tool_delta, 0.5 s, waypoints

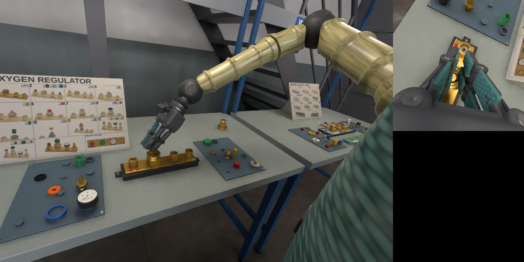R -114 342 534, -50 78 -37, -59 0 81, 11. Camera 1334, 6 45 89, 99 -14 0

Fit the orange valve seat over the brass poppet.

R576503556481490526539
